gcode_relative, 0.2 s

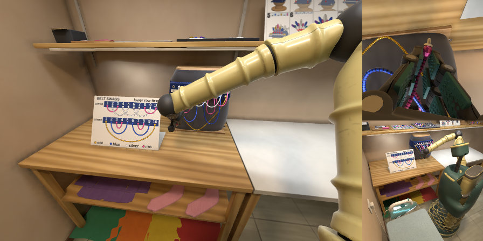R 743 -97 970, 72 -26 -65, 53 80 27, 12. Head -9 28. Camera 140 -15 1289, 87 -14 -47, -16 -99 0

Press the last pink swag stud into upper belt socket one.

G91 G1 X-3.0 Y6.2 Z22.8 A13.8 B0.9 C-12.2 S0.0
